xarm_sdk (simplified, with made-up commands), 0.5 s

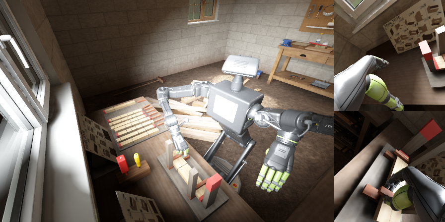R 439 -14 117, 0 0 -100, 12 99 0, 11, tips 15 33 124, 23 59 125, 6 59 125, -10 42 56, -22 42 51. L 387 383 360, -1 0 -100, -97 -26 1, 96, tips 15 12 123, 21 -106 124, 4 -106 125, -13 -107 122, -28 -104 102. Base. Camera 860 440 896, -46 -66 -59, -81 59 -3
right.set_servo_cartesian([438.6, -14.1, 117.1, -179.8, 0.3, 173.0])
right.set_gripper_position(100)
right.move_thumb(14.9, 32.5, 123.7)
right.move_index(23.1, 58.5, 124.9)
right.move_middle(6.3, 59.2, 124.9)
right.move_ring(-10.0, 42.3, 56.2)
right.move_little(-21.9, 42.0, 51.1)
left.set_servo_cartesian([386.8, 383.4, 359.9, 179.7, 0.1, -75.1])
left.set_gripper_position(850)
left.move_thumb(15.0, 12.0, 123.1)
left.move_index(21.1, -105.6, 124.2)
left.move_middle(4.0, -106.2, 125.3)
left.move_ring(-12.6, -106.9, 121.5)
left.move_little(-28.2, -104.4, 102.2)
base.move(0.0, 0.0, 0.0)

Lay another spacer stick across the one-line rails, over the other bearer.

right.set_servo_cartesian([439.7, -13.6, 106.3, -179.9, 0.5, 173.0])
right.set_gripper_position(0)
right.move_thumb(15.6, 45.5, 119.8)
right.move_index(22.6, 51.2, 123.0)
right.move_middle(5.9, 53.6, 122.6)
right.move_ring(-10.1, 43.0, 55.6)
right.move_little(-21.6, 42.0, 51.0)
left.set_servo_cartesian([386.1, 383.0, 360.6, 179.7, 0.1, -75.1])
